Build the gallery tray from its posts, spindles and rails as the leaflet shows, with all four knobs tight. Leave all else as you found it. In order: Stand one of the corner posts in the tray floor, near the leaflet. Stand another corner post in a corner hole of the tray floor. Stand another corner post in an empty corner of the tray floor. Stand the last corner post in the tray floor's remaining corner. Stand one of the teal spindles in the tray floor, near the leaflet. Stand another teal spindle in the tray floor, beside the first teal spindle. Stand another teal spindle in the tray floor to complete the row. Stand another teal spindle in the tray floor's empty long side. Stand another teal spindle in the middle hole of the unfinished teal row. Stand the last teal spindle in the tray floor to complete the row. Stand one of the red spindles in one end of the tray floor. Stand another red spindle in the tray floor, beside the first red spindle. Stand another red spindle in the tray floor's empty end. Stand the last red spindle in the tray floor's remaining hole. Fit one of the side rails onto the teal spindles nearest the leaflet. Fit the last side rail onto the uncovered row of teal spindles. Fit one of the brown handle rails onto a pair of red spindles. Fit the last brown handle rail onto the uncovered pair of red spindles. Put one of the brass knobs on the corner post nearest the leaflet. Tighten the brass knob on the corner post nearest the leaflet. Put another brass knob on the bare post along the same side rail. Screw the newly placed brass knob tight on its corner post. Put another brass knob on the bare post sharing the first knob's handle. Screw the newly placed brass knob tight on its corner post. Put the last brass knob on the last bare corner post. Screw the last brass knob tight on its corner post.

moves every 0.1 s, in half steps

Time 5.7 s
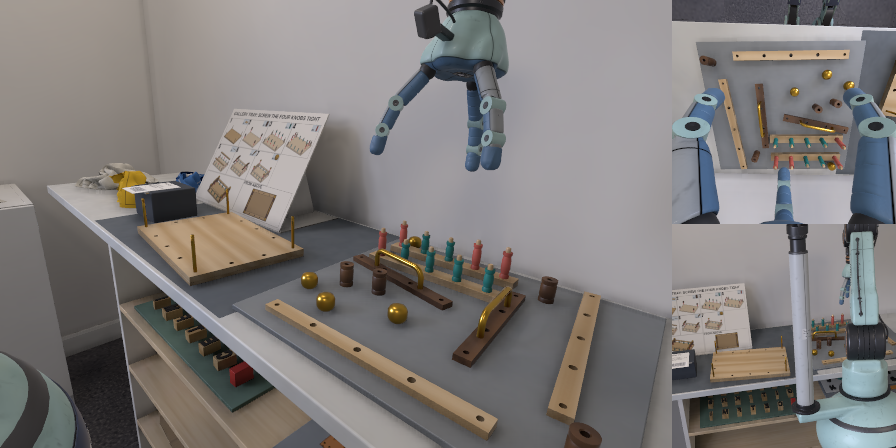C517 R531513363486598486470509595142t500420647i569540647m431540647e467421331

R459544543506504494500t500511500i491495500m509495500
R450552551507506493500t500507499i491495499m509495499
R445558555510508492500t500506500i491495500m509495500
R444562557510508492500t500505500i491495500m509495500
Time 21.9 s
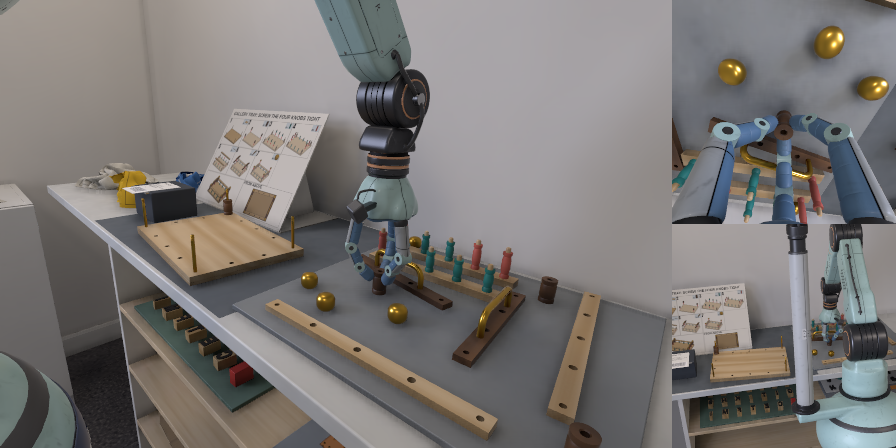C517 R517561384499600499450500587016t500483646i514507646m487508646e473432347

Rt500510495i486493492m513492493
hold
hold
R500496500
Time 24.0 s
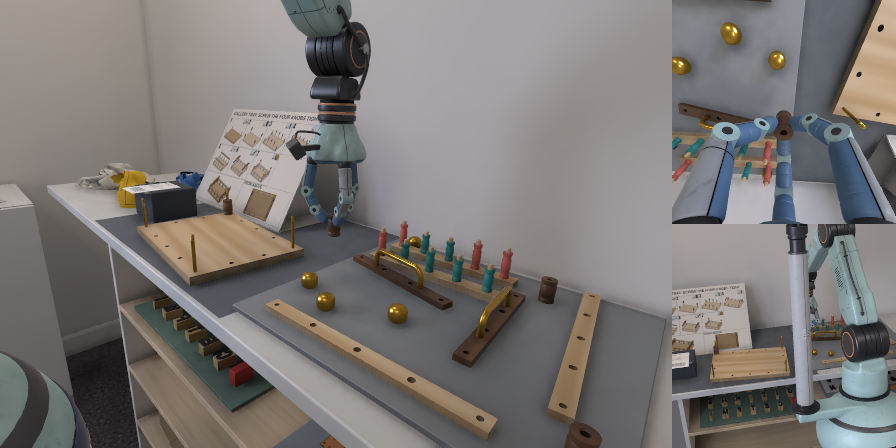C517 R497544405500600499466501594016t500483646i514508646m486508646e459425349

R435474568502518501500
R436474566499516502500
R441480562499516502500
R447488555502514501500
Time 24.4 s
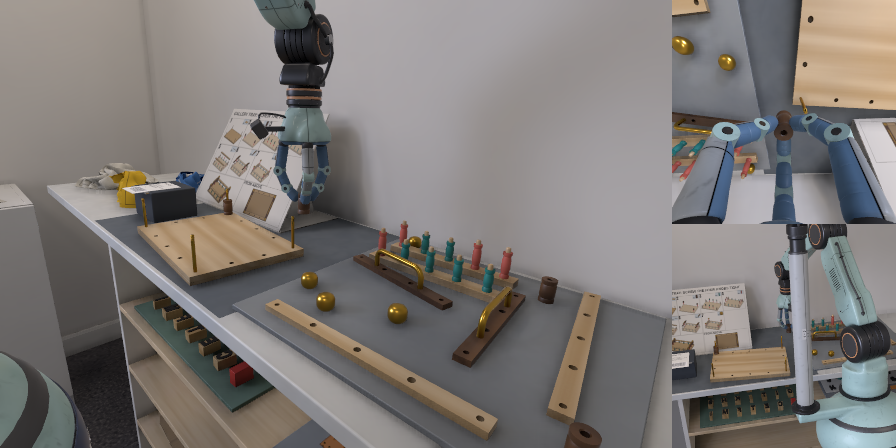C517 R483539419500600499478501598016t500483646i514508646m486508646e453426354

R461498540502510501500
R477510521
R492514509502502501500
R498508503
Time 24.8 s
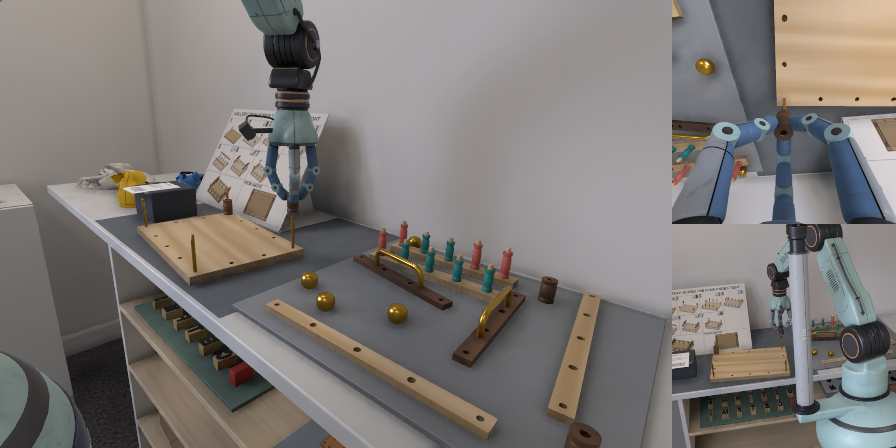C517 R479541423500600499482501598016t500483646i514508646m486508646e451427357

hold
hold
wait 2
R500506500
R500514500
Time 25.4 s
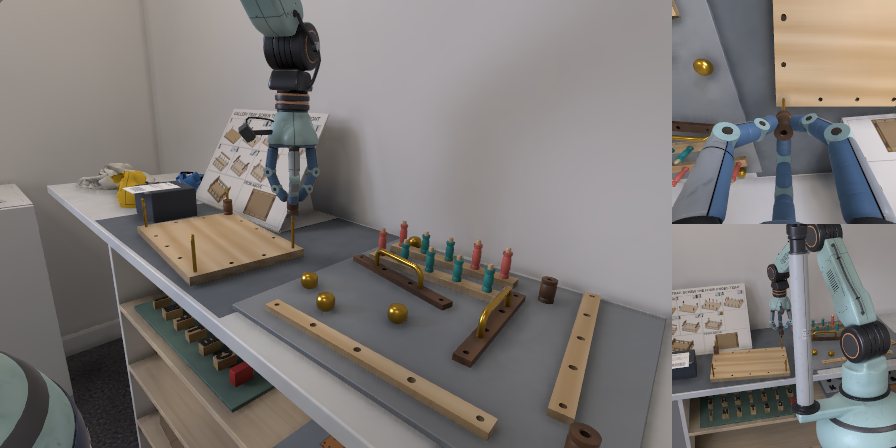C517 R479542423500600500482500598016t500483646i514508646m486508646e451428357

R500518500
R500518500
R500524500
R502530501
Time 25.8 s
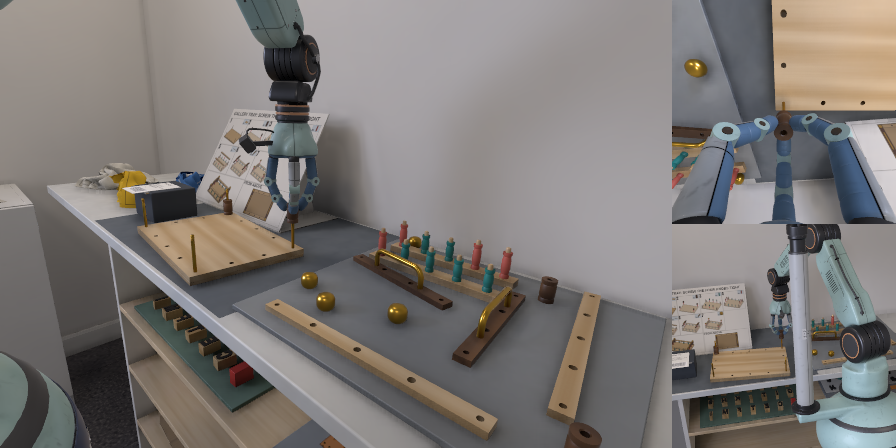C517 R479547423500600500482500598016t500483646i514508646m486508646e452429359

R500536500
R500540500
R500542500
R500542500
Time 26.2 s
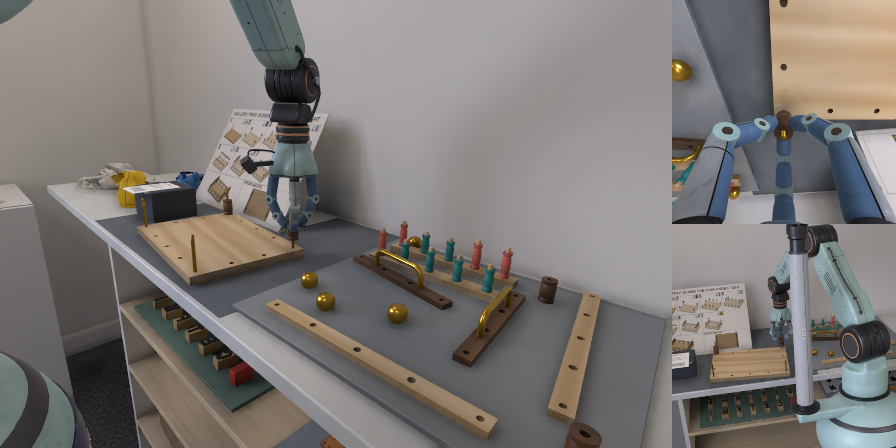C517 R479555423500600499482500598016t500483646i514508646m486508646e454433363

R500532500
R500522500
R500510500
R500504500
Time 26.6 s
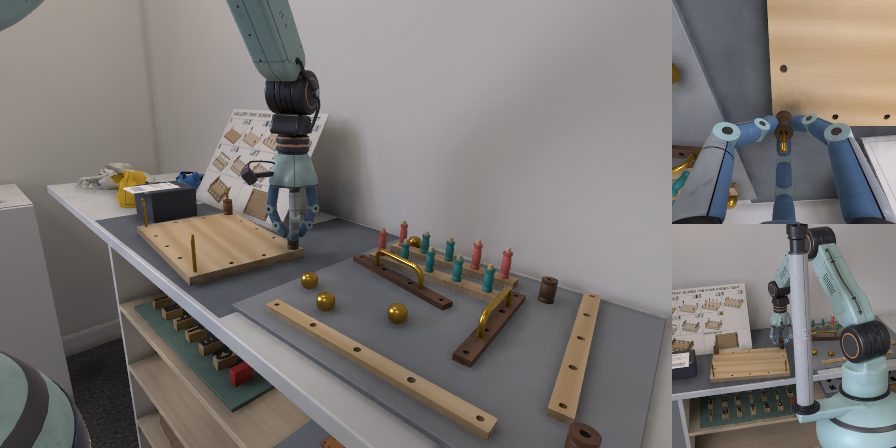C517 R479559423500600500482500598016t500484646i514508646m486508646e455435365

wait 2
Rt500505498i493496497m507496497
R500502500t500500501i499500500m501500500
Rt500498500i502501500m498501500
Rt500496500i503502500m496502500
Rt500495499i504502499
Ri503502500m497502500
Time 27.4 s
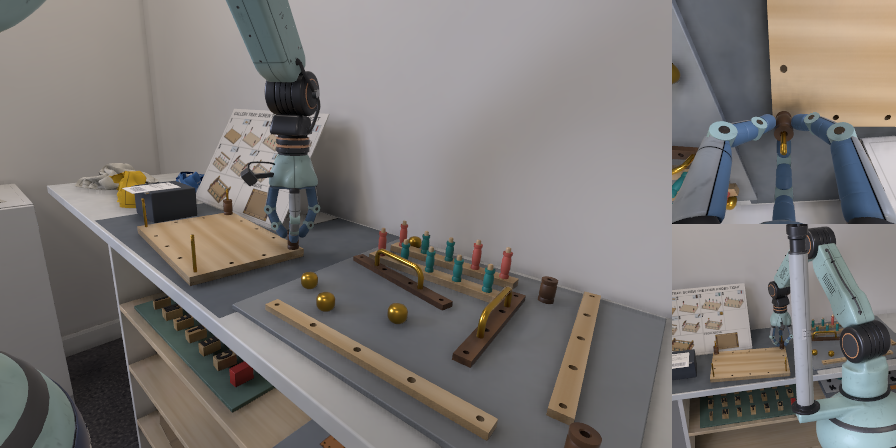C517 R479559423500600500482500598023t500480646i517509646m483510646e455436365

Rt500498500i503502500m497502500
hold
R500486500
R500462500t500499500
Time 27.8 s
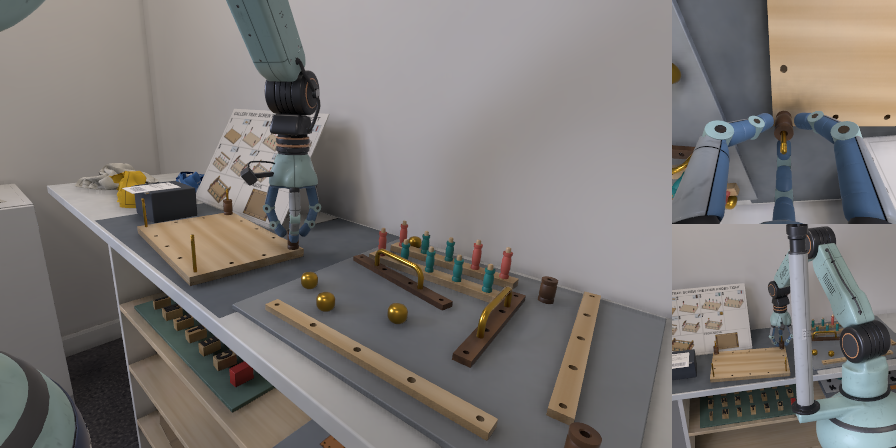C517 R479558423500600500482500598029t500478646i520511646m480511646e455435364

R502434497
R508414495
R529414487
R557432476
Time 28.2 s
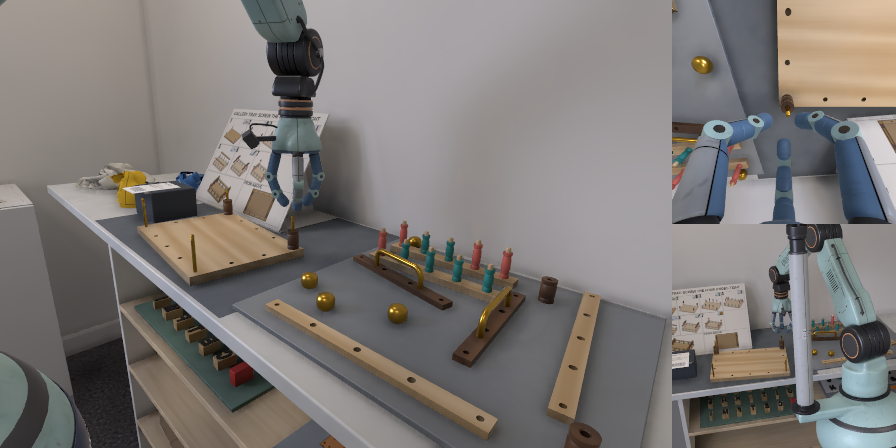C517 R482541422500600500482500598030t500477646i520511646m480511646e453428356

R578460468
R593488464
R597508461
R597512461
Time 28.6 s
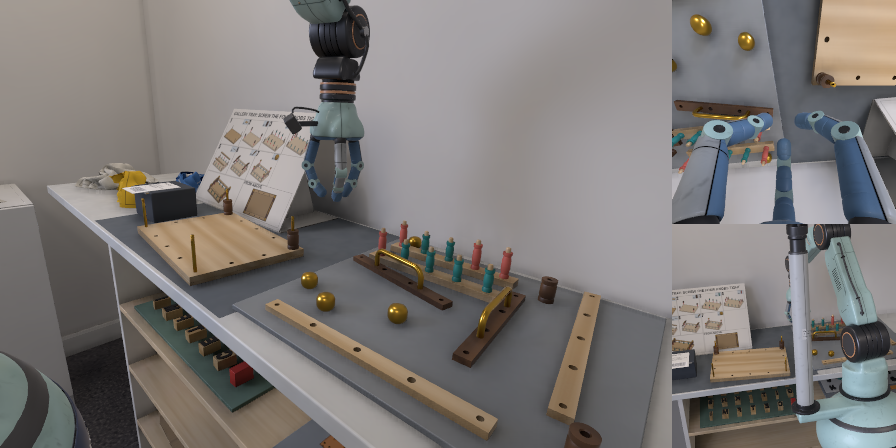C517 R498537415499600500482500598030t500477646i520511646m480511646e460428352

R599510462
R600512461
R599512462
R597512461
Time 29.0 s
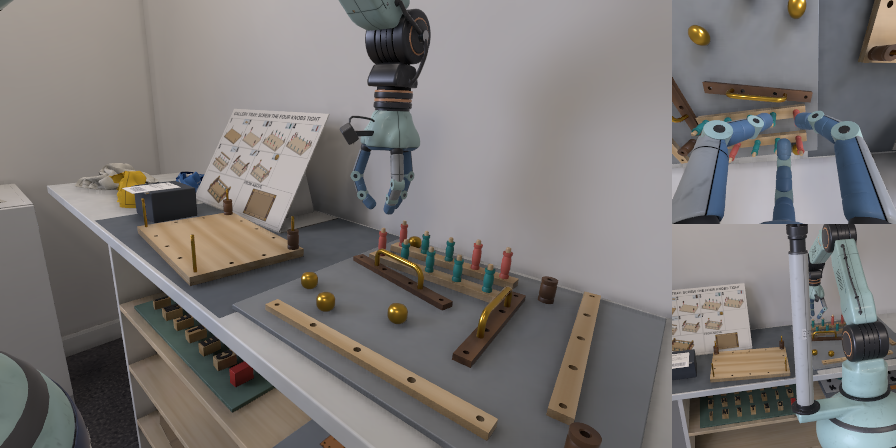C517 R522540406499600500482500598030t500477646i520511646m480511646e470433351

R597512461
R598512459
R600512461
R599510462
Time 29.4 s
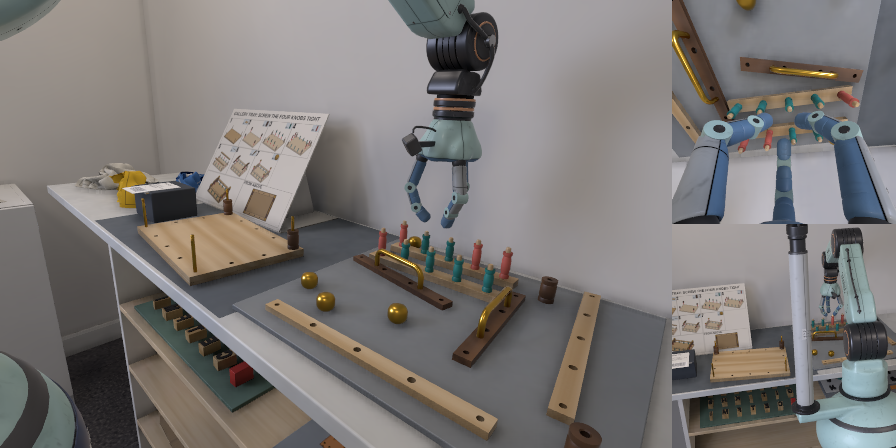C517 R541542398499600500482500598030t500477646i520511646m480511646e481441349

R599510462
R597512461
R597514461
R596516463
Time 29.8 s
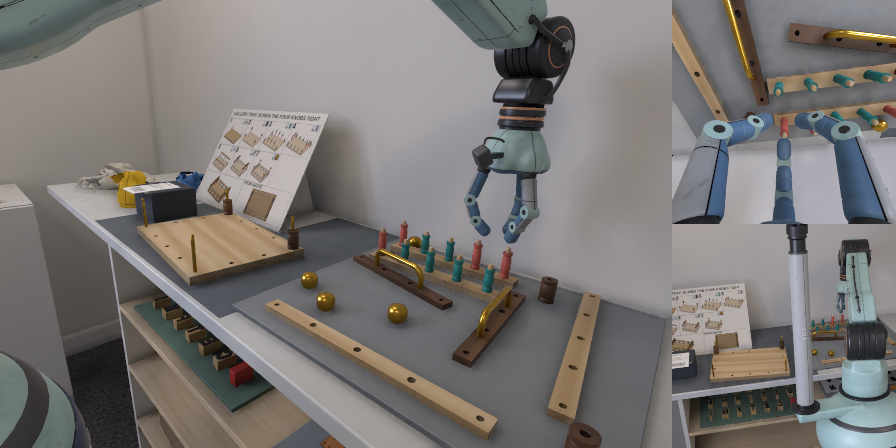C517 R565545388499600500482500598030t500477646i520511646m480511646e494454346

R587524467
R568538474
R543544484
R520538494
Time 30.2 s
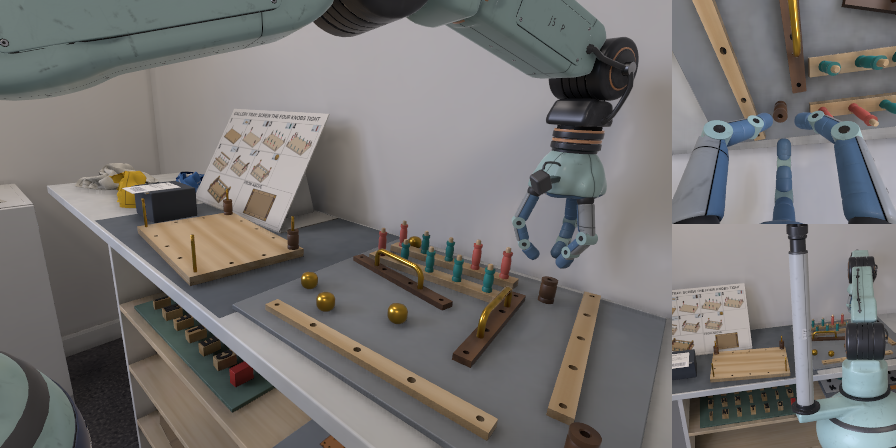C517 R580552382499600500482500598030t500477646i520511646m480511646e503472344

R506524499
hold
R500502500
hold
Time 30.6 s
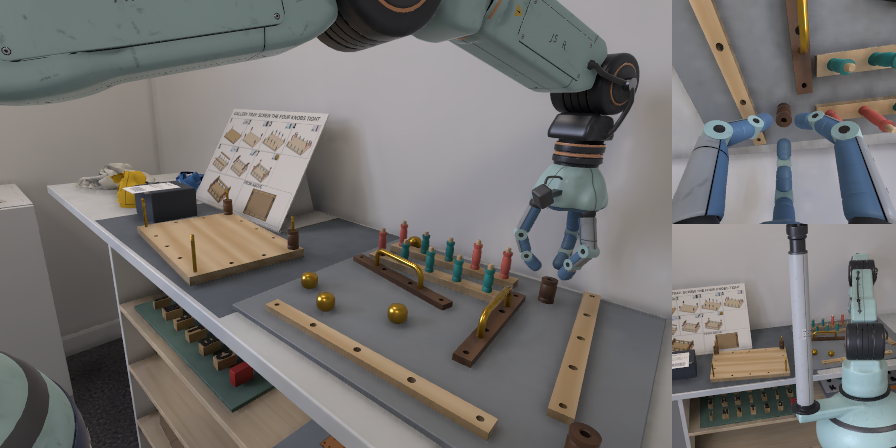C517 R580555381499600500482500598030t500477646i520511646m480511646e504474344

hold
hold
R500514500
R498530499
R498532499
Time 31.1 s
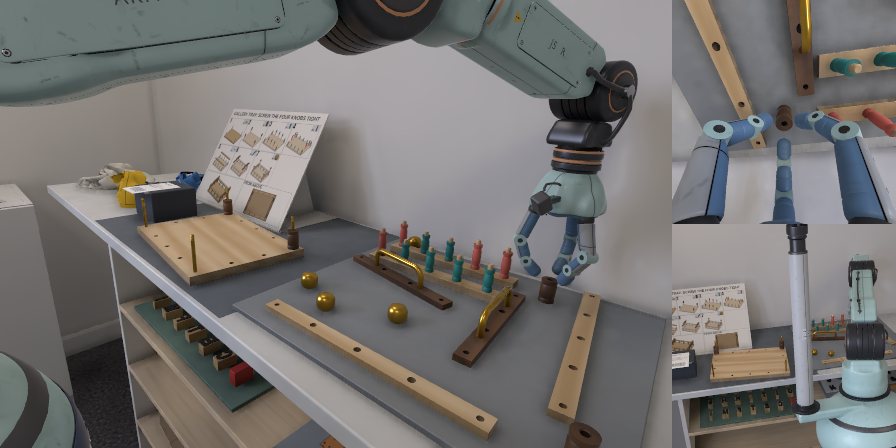C517 R580557381499600500482500598030t500477646i520511646m480511646e504475344

R500524500
R500512500
hold
hold
